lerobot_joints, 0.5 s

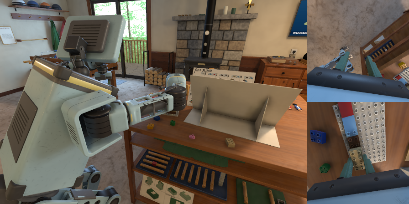R joints 125 20 -92 64 -88 89 -76, 643 -143 47, 0 1 -100, 86 51 1, 30. L joints 130 65 -77 128 104 -104 -59, 396 287 147, 0 1 -100, 83 -56 0, 50. Torso joints 316. Base. Camera -125 -707 540, 65 63 -43, 69 -72 0
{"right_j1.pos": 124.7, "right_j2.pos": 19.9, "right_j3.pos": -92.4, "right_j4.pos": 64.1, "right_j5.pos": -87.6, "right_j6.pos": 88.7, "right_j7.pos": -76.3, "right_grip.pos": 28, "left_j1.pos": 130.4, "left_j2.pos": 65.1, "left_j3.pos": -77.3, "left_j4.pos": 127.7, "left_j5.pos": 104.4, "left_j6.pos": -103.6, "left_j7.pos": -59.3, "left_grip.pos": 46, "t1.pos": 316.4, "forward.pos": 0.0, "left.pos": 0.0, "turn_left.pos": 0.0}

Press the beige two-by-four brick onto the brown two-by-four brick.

{"right_j1.pos": 124.1, "right_j2.pos": 19.9, "right_j3.pos": -92.5, "right_j4.pos": 64.1, "right_j5.pos": -88.0, "right_j6.pos": 88.1, "right_j7.pos": -76.5, "right_grip.pos": 0, "left_j1.pos": 130.4, "left_j2.pos": 65.0, "left_j3.pos": -77.3, "left_j4.pos": 127.6, "left_j5.pos": 104.4, "left_j6.pos": -103.7, "left_j7.pos": -59.4, "left_grip.pos": 46, "t1.pos": 315.8, "forward.pos": -0.1, "left.pos": 0.2, "turn_left.pos": 0.0}
